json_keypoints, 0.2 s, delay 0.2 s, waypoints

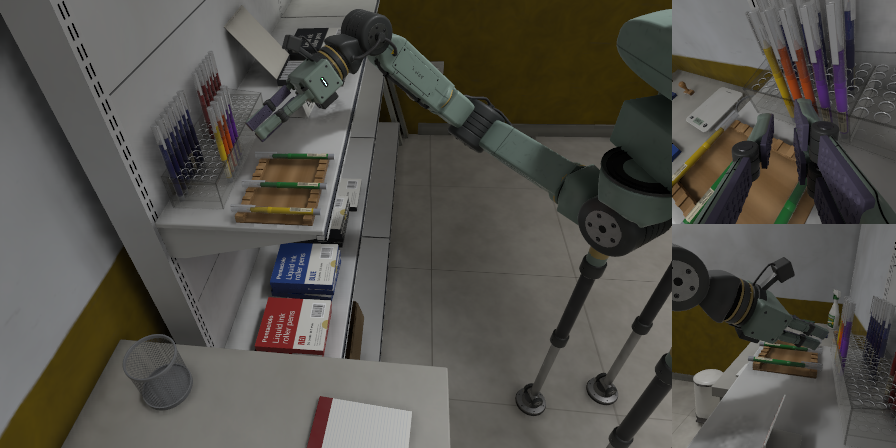R 819 -190 312, 83 40 -40, 29 -91 -30, 17. Base. Camera 786 532 728, -8 -73 -68, -98 17 -7
{"arm": {"points": [719.5, -238.0, 359.4, 813.3, -173.6, 317.0, 824.1, -207.3, 306.0]}, "base": [0.0, 0.0, 0.000]}

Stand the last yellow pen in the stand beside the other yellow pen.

{"arm": {"points": [741.2, -189.4, 379.8, 815.1, -123.1, 309.9, 819.4, -155.9, 293.2]}, "base": [-0.1, -0.3, 0.000]}
